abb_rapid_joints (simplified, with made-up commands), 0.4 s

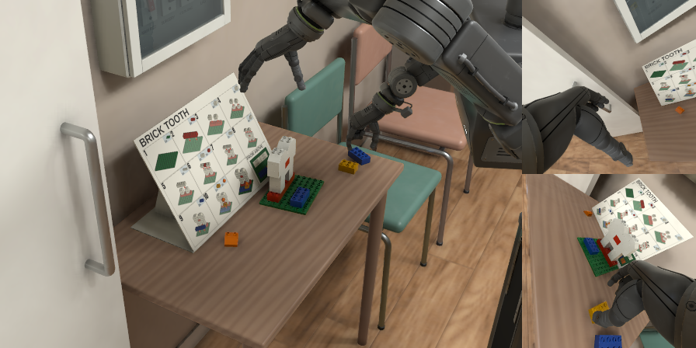R joints -67 62 22 109 68 -15 -12, 271 -446 105, 0 -1 -100, 97 23 0, 32, tips 12 9 104, 13 70 105, 5 37 62, -8 34 55, -18 33 50. L joints 138 28 -116 116 90 -68 86, 471 53 518, 0 0 -100, -100 0 0, 81, tips 13 10 103, 18 -89 104, 3 -90 105, -11 -90 102, -24 -88 86. Torso joints 813. Base. Camera 387 1161 1058, 8 -83 -55, -100 -10 0
T_ROB_R: MoveAbsJ [-66.7,62.3,22.1,108.9,67.5,-15.0,-12.4], v10, fine, tool0;
T_ROB_R: g_MoveTo 32.4;
T_ROB_R: Set_thumb [12.4,8.6,104.0];
T_ROB_R: Set_index [12.9,70.4,105.2];
T_ROB_R: Set_middle [5.5,36.9,61.9];
T_ROB_R: Set_ring [-8.4,33.7,55.3];
T_ROB_R: Set_little [-18.3,32.6,50.4];
T_ROB_L: MoveAbsJ [138.3,28.3,-115.8,116.5,90.2,-67.5,85.9], v10, fine, tool0;
T_ROB_L: g_MoveTo 80.6;
T_ROB_L: Set_thumb [12.6,10.4,103.3];
T_ROB_L: Set_index [17.7,-89.0,104.2];
T_ROB_L: Set_middle [3.3,-89.5,105.2];
T_ROB_L: Set_ring [-10.5,-90.1,102.1];
T_ROB_L: Set_little [-23.6,-87.9,85.7];
Set_torso [812.9];
Set_base [0.0,0.0,0.0];

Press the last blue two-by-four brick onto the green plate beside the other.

T_ROB_R: MoveAbsJ [-47.4,54.0,21.3,84.8,107.6,-37.6,-72.4], v300, fine, tool0;
T_ROB_R: g_MoveTo 32.6;
T_ROB_R: Set_thumb [12.4,8.1,104.3];
T_ROB_R: Set_index [13.0,70.3,105.2];
T_ROB_R: Set_middle [5.5,36.9,61.8];
T_ROB_R: Set_ring [-8.5,33.8,54.6];
T_ROB_R: Set_little [-18.1,32.5,50.4];
T_ROB_L: MoveAbsJ [138.3,28.2,-115.8,116.4,90.2,-67.5,85.8], v10, fine, tool0;
Set_base [0.2,-0.1,0.0];
